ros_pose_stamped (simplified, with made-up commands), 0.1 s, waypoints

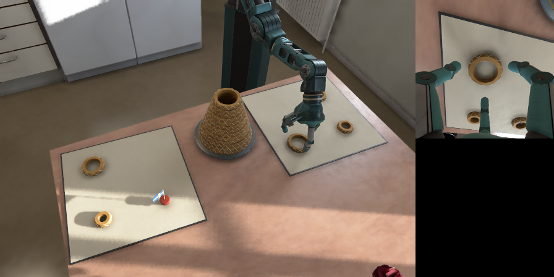R 352 524 58, 0 0 -100, -76 -65 0, 99, tips 0 -58 152, 50 29 153, -50 29 153. Base. Camera 1143 707 948, -50 -38 -78, -61 79 0
pose: {position: {x: 0.3516, y: 0.5238, z: 0.0581}, orientation: {x: 0.908, y: -0.418, z: 0.000, w: 0.000}}
gripper: {position: 0.0995}
thumb: {thumb_x: 0.0000, thumb_y: -0.0581, thumb_z: 0.1524}
index: {index_x: 0.0502, index_y: 0.0290, index_z: 0.1525}
middle: {middle_x: -0.0503, middle_y: 0.0291, middle_z: 0.1525}
base: {forward: 0.0000, left: 0.0000, turn_left: 0.000}

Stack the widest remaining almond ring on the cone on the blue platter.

pose: {position: {x: 0.3517, y: 0.5240, z: 0.0577}, orientation: {x: 0.909, y: -0.417, z: 0.000, w: 0.001}}
gripper: {position: 0.0998}
thumb: {thumb_x: 0.0000, thumb_y: -0.0579, thumb_z: 0.1524}
index: {index_x: 0.0504, index_y: 0.0292, index_z: 0.1525}
middle: {middle_x: -0.0508, middle_y: 0.0289, middle_z: 0.1525}
base: {forward: 0.0002, left: 0.0000, turn_left: 0.000}
